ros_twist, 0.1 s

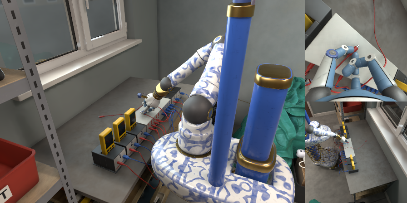R 445 -241 863, 61 -1 -79, 14 -98 12, 13, tips 0 -14 145, -18 -10 95, -9 2 145. Base. Camera -123 696 1501, 42 -78 -47, -89 -46 -4

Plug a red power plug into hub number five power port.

twist: {linear: {x: 0.000, y: 0.000, z: -0.015}, angular: {x: 0.00, y: 0.00, z: 0.00}}
gripper: {position: 0.000}
thumb: {thumb_x: 0.000, thumb_y: 0.000, thumb_z: 0.000}
index: {index_x: 0.000, index_y: 0.000, index_z: 0.000}
middle: {middle_x: 0.000, middle_y: 0.000, middle_z: 0.000}
cmd_vel: {linear: {x: 0.000, y: 0.000}, angular: {z: 0.00}}
